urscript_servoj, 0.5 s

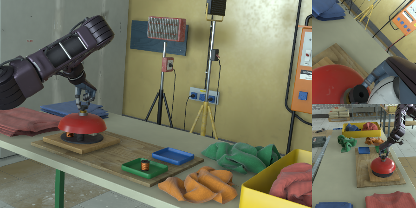R joints 124 20 -127 106 74 -56 93, 536 -26 158, 0 -1 -100, 100 -2 0, 14, tips 14 21 104, 12 57 105, 6 37 57, -8 34 52, -17 33 47. Torso joints 568. Base. Camera -645 -1061 505, 84 51 -20, 53 -84 7
servoj([2.1572, 0.3407, -2.2127, 1.8454, 1.2994, -0.9790, 1.6199])
rq_move(210)
set_thumb([0.014, 0.021, 0.104])
set_index([0.012, 0.057, 0.105])
set_middle([0.006, 0.037, 0.057])
set_ring([-0.008, 0.034, 0.052])
set_little([-0.017, 0.033, 0.047])
set_torso([0.568])
set_base([0.000, 0.000, 0.0000])

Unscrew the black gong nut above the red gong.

servoj([1.9499, 0.5866, -1.9858, 1.6991, 1.7689, -0.7080, 0.1439])
rq_move(253)
set_thumb([0.014, 0.039, 0.099])
set_index([0.015, 0.039, 0.100])
set_middle([0.006, 0.037, 0.054])
set_ring([-0.009, 0.034, 0.049])
set_little([-0.017, 0.033, 0.044])
set_base([0.000, 0.000, -0.0002])
